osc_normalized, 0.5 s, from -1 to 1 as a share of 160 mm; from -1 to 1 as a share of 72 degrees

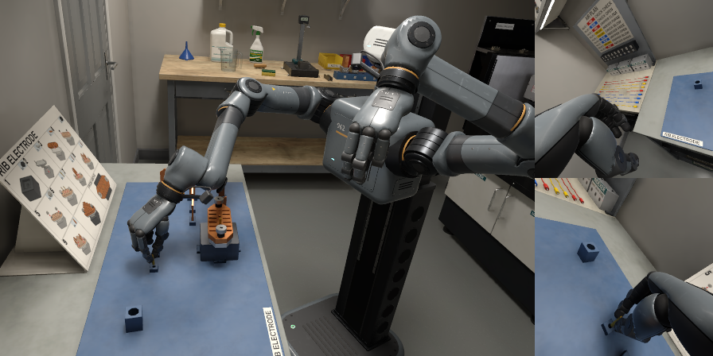R 742 36 56, 0 0 -100, 98 18 0, 0, tips 16 39 124, 24 55 126, 6 44 69, -13 41 62. L 474 355 375, -1 0 -100, -88 -47 1, 35, tips 17 -21 124, 26 -72 125, 6 -72 124, -13 -40 67. Base. Camera 938 779 650, -49 -74 -45, -85 51 9

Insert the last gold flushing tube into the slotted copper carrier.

[0.000, 0.000, 0.052, 0.000, 0.000, 0.007, 1.00, 0.000, 0.000, 0.000, 0.000, 0.000, 0.000, 0.000, 0.000, 0.000, 0.000, 0.000, 0.000, 0.000, 0.000, 0.000, 0.000, 0.000, 0.000, 0.28, 0.000, 0.000, 0.000, 0.000, 0.000, 0.000, 0.000, 0.000, 0.000, 0.000, 0.000, 0.000, 0.000, 0.000, 0.000]
